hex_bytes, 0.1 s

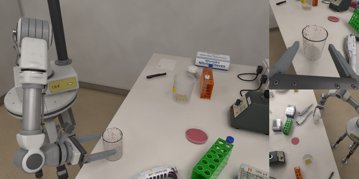R -91 542 521, 71 38 59, 64 0 -77, 80. Camera 1514, 1 52 85, 100 -2 0

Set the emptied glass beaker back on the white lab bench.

838808735800800800000
